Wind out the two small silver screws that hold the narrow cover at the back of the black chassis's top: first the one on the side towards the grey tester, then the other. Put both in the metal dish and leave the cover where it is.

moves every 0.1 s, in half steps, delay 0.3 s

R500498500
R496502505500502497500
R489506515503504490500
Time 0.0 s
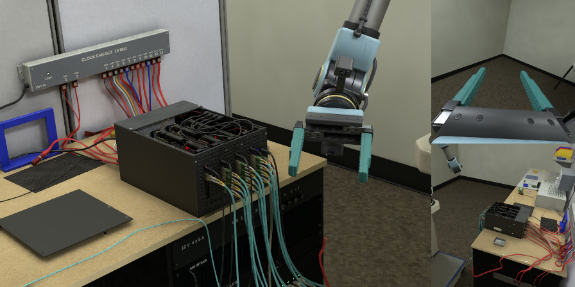C522 R532602465479516404402494520080e588517553

R473512531506510481500
R458520547508518470500
R440526564509526461500
R429530580509532454500
R418530592510536451500
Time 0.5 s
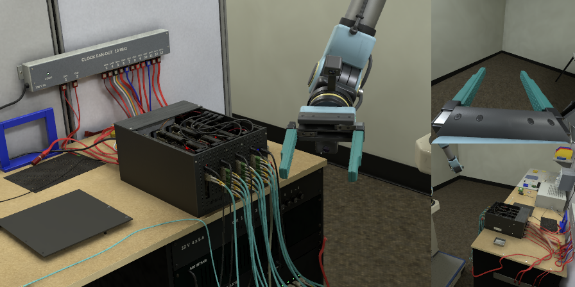C522 R527605471475523406404507528080e588516555

R415526597508538453496
R416520596506538457500
R416516599507538461496
R420512601506536464500
R421510603506534467494
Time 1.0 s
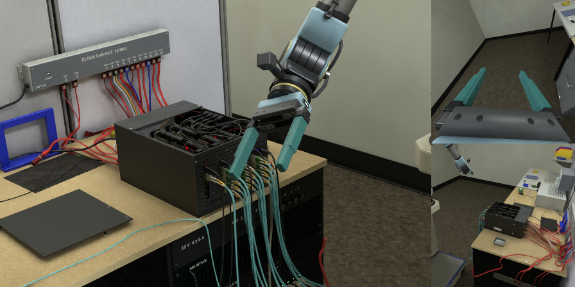C522 R505612495460544419429540557076e587516561

R424506603506532471500
R426504606508530473494
R430502609507528475500
R432502607508526477493e464514498
R437502608511522477500
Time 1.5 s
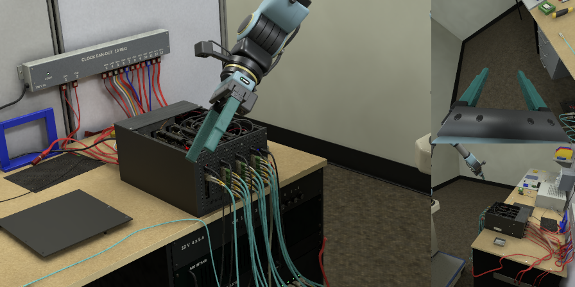C522 R484615523454562436464553577060e581517564

R440502609512520479494
R443502614513518481500
R445506615516514481494
R449508615518512480500
R453510617519510482496
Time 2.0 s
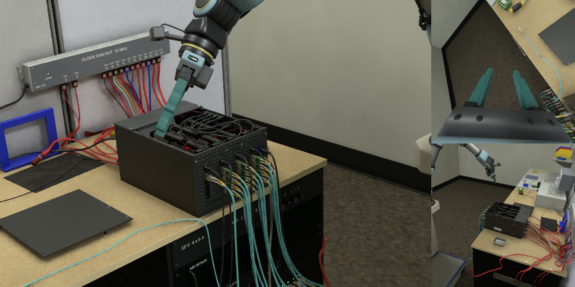C522 R465616557458578454493548588042e569522565

R456514617519508482500
R457518619519508482500
R461522618521506481500
R465526620521504481500
R467532619522502479500
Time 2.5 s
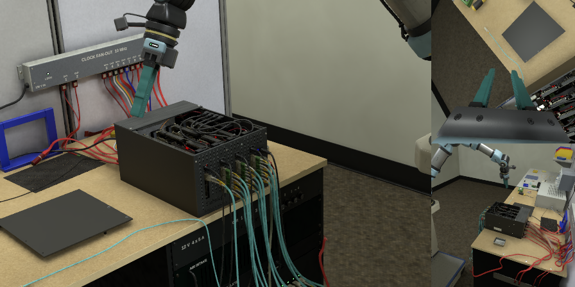C522 R452620589470591472508532595037e550535568

R471538618523500481500
R476544608523500481500
R479546598521500481500
R484546578514500482500
R491542556512500486500
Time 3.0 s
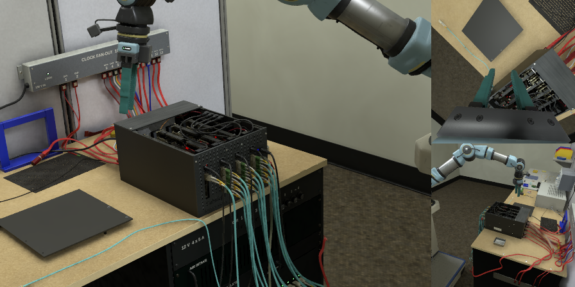C522 R444629617487599490513512599037e531557580

R495532531509500491500
R499522516505500494500
R500512507
R500504500
hold
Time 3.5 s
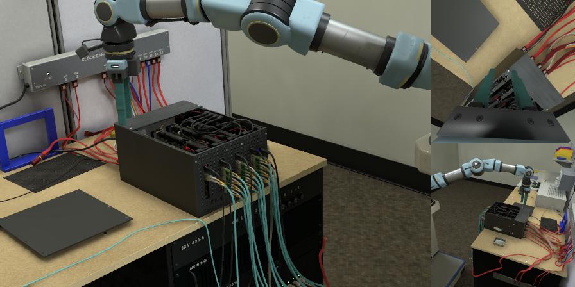C522 R442640631499600500513500599037e522575591

hold
hold
R502498499
R502496499
hold
R502496499
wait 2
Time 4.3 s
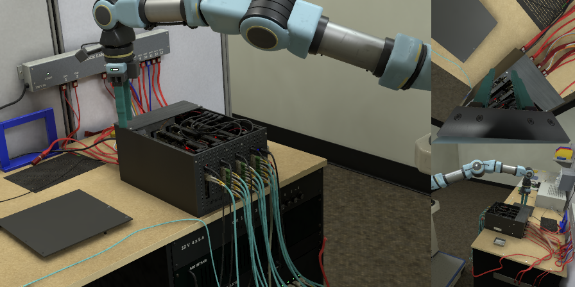C522 R441640631500600500513500599037e522576591

R503498500499500498481
R503500500
R502504503
R503504505
R505504507
R506504505
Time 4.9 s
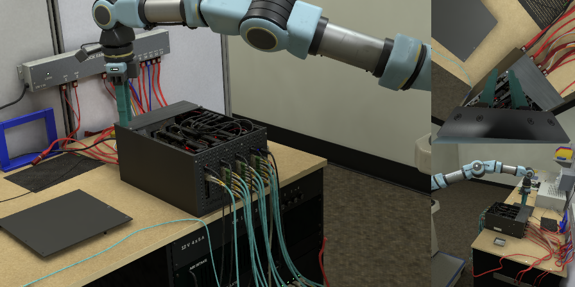C522 R442641631500600500513500599018e522577591

R506506505
R505506504
R503506505
R502506503
R504506502
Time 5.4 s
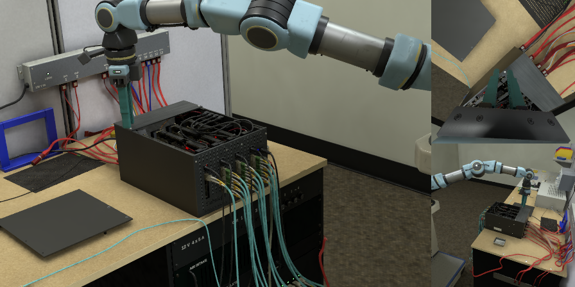C522 R443643632500600500513500599018e522576591

R506506501
R506506501
R504506499
R502498499
R500498500
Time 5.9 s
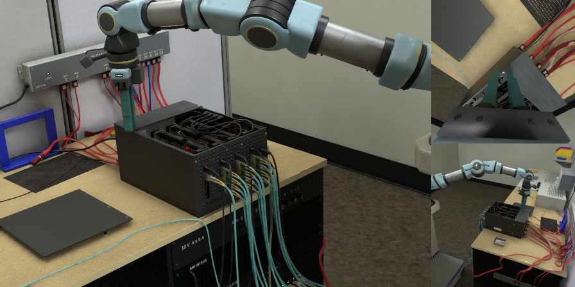C522 R444645633500600500513500599018e522576591

hold
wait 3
R502498499500500500495
hold
R500500500
hold
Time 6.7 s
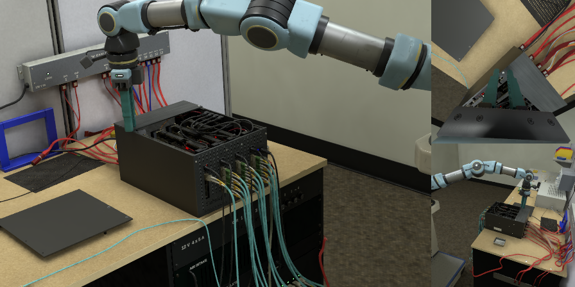C522 R443645633500600500513500599018e522576591

R500502500500500500487
hold
hold
R500500497
hold
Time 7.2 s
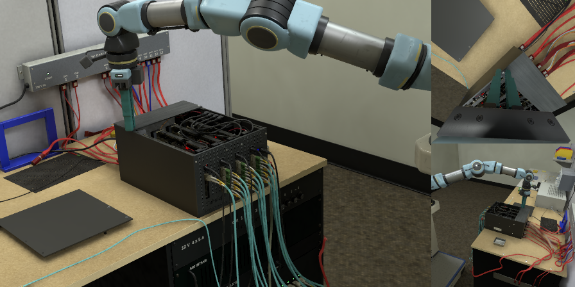C522 R443645633500600500513500599004e522576591

R500500497500476500500
R500500497500440500500
R502500499498418501500
R502500499498412501500
R502500499500410500500
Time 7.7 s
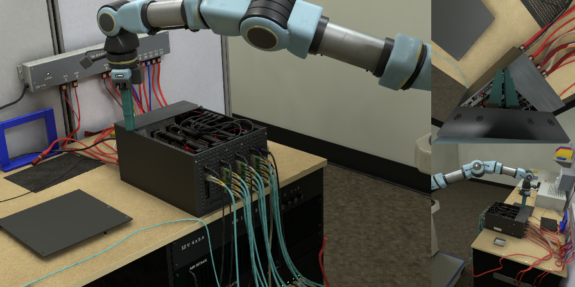C522 R443645633501600501500499600004e522576591

R502500499500410500500
R502500499500410500500
R502500499499410498500
R502500499499412498500
R500500500500412500500
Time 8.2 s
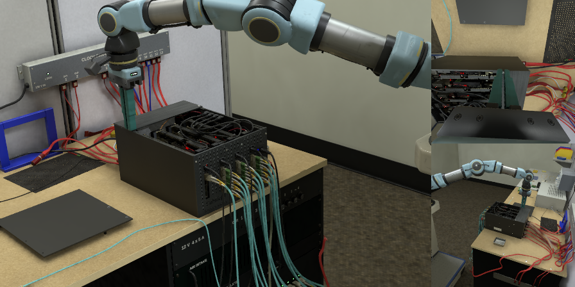C522 R443645633500600500427500568004e524573593

R500502500500410500500
R500500500500410500500
R500500500498412501500
R500500500500412500500
R500500500500410500500
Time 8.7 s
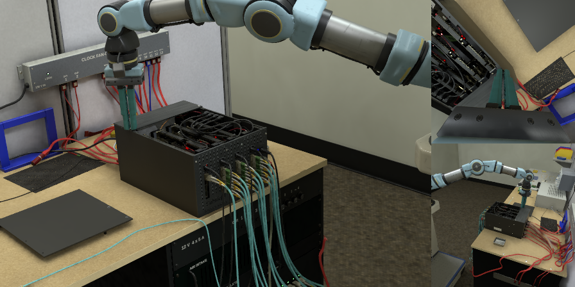C522 R443645633500600500400500491004e525573596

R500500500500410500500
R500500500500412500500
R500498500500412500500
R500498500498410501500
R500498500498410501500
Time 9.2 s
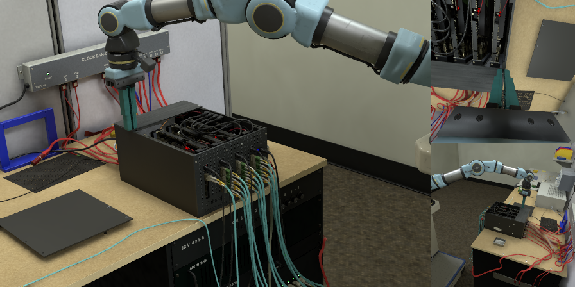C522 R444645633500600500447501415004e526572599

R500498500500412500500
R500498500500412500500
R499500498500410500500
R499500498501410502500
R499498498500412503500
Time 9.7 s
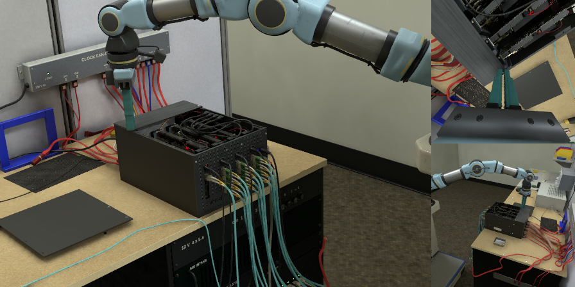C522 R444645633501600500519500402004e527572602

R500498500498412501500
R500500500500410500500
R500500500500410500500
R502500499500410500500
R502502499500412500500
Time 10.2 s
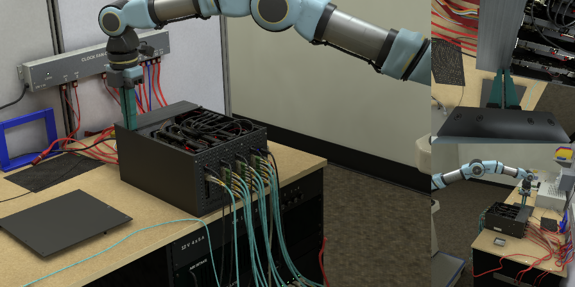C522 R443645633500600500585500448004e528572605

R502500499500412500500
R502500499500410500500
R502500499500410500500
R502500499499412498500
R502500499499412498500
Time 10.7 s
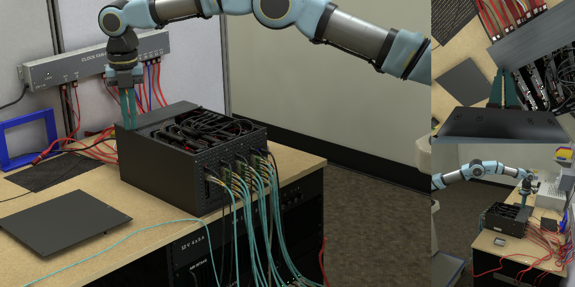C522 R443645633500600500596500529004e529572607

R502500499498434501500
R502500499498470501500
hold
hold
R502496499500550500510
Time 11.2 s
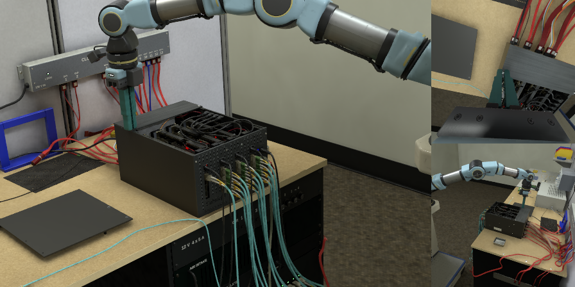C522 R443645633500600500554500584004e530572610

R502496499500600500509
R502496499500620500500
R500496500500620500500
R501496502500620500500
R502498499500620500500
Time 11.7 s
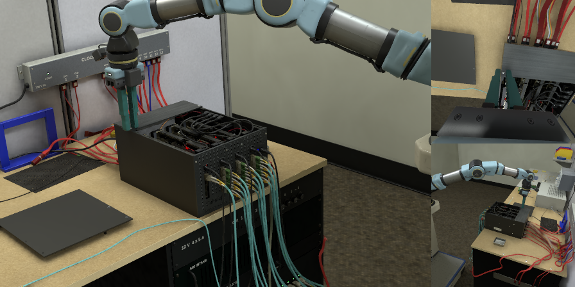C522 R443644633500600500591500541013e529572608

R502498499500620500500
R502498499500618500500
R500498500500618500500
R501498502500620500500
R502498499500620500500
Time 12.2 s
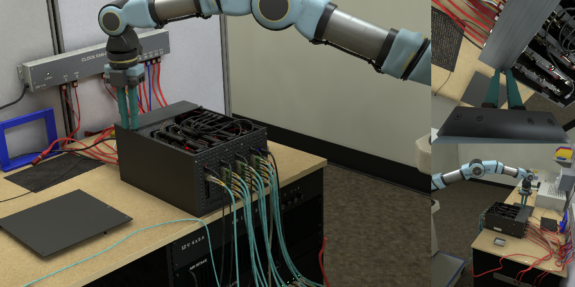C522 R443644633500600500583500445013e528571604

R502498499500620500500
R502498499500620500500
R502498499500618500500
R503498500500618500500
R502498499500620500500
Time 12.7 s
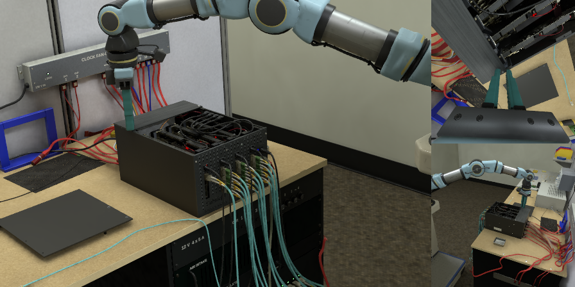C522 R443644633500600500476500403013e527572600

R500498500500620500500
R500498500500620500500
R502498499500620500500
R502498499501620502500
R503498500501620502500
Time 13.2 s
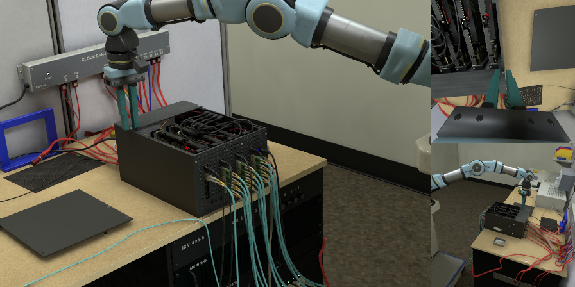C522 R443644633501600500402501479013e525573597

R500498500500618500500
R501498502500618500500
R502498499501620502500
R502496499501620502500
R500498500500612500500
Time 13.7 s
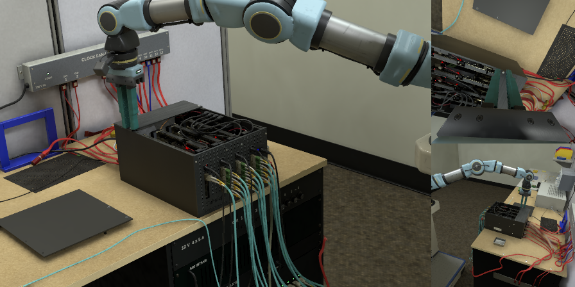C522 R443645633501600500439500579013e524574594

R502502499500570500500
R502502499
R502500499500504500500
R501500502
hold
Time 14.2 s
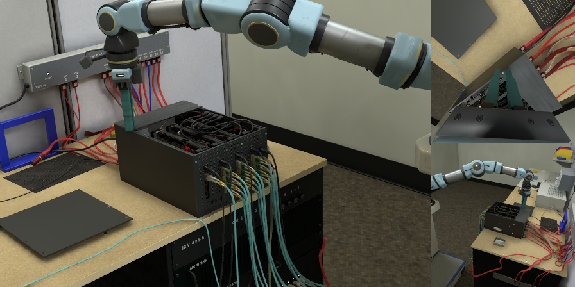C522 R443645633500600500510500600013e523575591

hold
R503500500500500500487
hold
hold
R500500497
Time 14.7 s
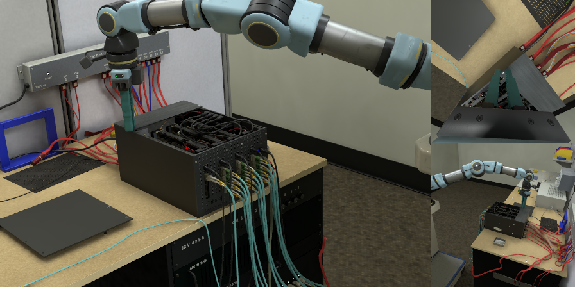C522 R443645633500600500511500599013e523575592

R500500497500490500500
R500500497500450500500
R502498499498406501500
R502498499498384501500
R502498499500380500500
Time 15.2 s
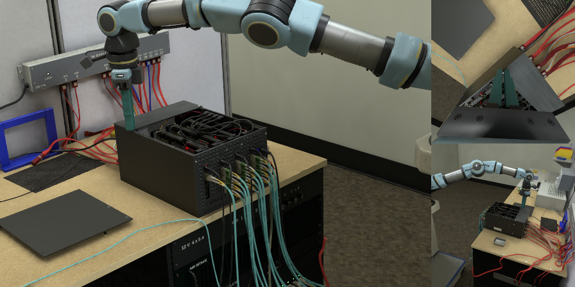C522 R443645633501600501495499600004e523575592

R502498499500380500500
R502498499499380498500
R502498499499380498500
R500498500500380500500
R500498500500380500500
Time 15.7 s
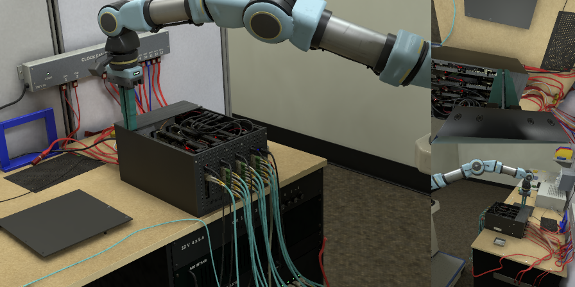C522 R443645633500600500414500551004e525573595

R500498500500380500500
R500498500500380500500
R500498500500380500500e503498508
R500498500500380500500
R500498500500382500500
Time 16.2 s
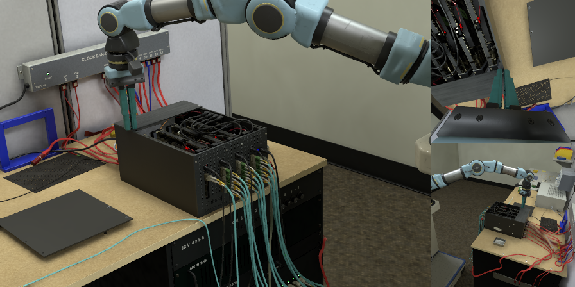C522 R443645633500600500417500444004e526572599

R500498500500382500500
R500498500500380500500
R500498500500380500500
R500498500500380500500
R500498500498380501500
